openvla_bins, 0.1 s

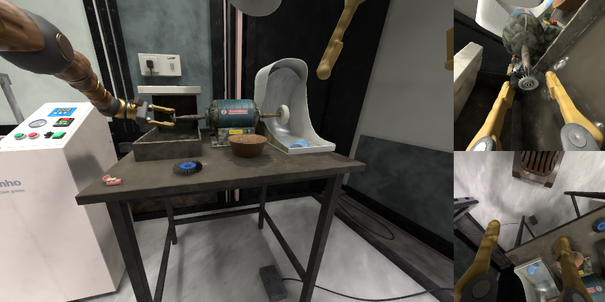R 181 -102 176, 1 95 32, -83 -17 53, 100. L -237 -138 636, 89 11 45, 12 88 -45, 58. Camera 180, -1 -95 -32

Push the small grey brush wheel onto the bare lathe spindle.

128 128 128 128 128 128 255 130 128 128 128 128 128 115
